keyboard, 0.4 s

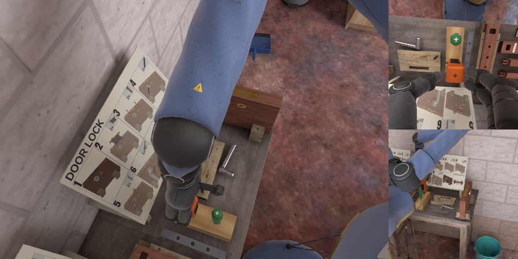R -52 727 183, -2 100 0, -33 -1 -94, 49, tips 0 -36 177, 15 36 178, -15 35 178. Base. Camera 1769, -4 89 46, 100 5 0

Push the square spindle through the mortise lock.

> d20 r19 w37 k8 q11 j4 x32 thumb 0 8 0 index 0 -11 0 middle 0 -10 0
